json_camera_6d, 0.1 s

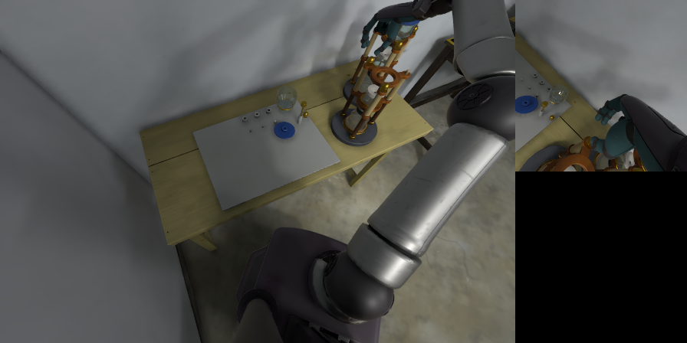R 356 -388 663, -7 43 90, -61 -73 30, 29, tips 14 25 124, 24 69 126, 6 69 126, -10 41 65, -22 40 58. Camera 749, 0 -45 -89
{"arm": {"position": [0.356, -0.388, 0.663], "rotation": [-0.791, 0.528, -0.310, -0.608, -0.734, 0.302], "gripper": 0.029, "thumb": [0.014, 0.025, 0.124], "index": [0.024, 0.069, 0.126], "middle": [0.006, 0.069, 0.126], "ring": [-0.010, 0.041, 0.065], "little": [-0.022, 0.040, 0.058]}}

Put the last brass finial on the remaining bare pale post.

{"arm": {"position": [0.307, -0.378, 0.686], "rotation": [-0.822, 0.499, -0.274, -0.567, -0.759, 0.319], "gripper": 0.029, "thumb": [0.015, 0.024, 0.124], "index": [0.024, 0.069, 0.126], "middle": [0.006, 0.069, 0.126], "ring": [-0.010, 0.040, 0.065], "little": [-0.021, 0.040, 0.059]}}
